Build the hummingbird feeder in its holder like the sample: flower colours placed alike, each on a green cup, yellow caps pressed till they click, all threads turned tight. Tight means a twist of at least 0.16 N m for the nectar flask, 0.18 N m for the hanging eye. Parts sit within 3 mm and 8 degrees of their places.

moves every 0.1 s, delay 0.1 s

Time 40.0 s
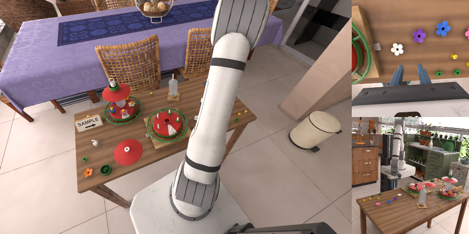C552 R545668388499600499591501542035e529531339 E469552

R553513497
R547512497
R540510498
R528506499
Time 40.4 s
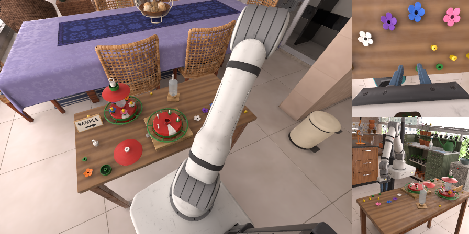C552 R567673387499600499591501542035e542537341 E469552

R517504500
R508502499
R503500500500500499500
hold
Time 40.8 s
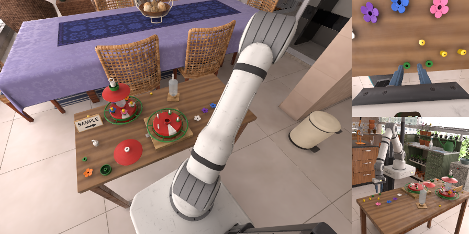C552 R575675386499600499591501542035e547540341 E469552

hold
R498502498500496500500
R497504496500492500500
R495508494500488500500
